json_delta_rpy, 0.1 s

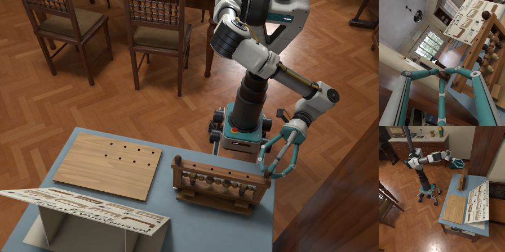R 735 3 1017, 89 -44 -12, -16 -5 -99, 21, tips 0 -15 199, 15 9 199, -16 9 199. Base. Camera 1220 -183 1758, -63 -8 -77, -18 98 5

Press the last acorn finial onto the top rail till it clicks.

{"arm": {"position": {"x": 0.2, "y": 0.2, "z": -1.0}, "grip": 0.03}}
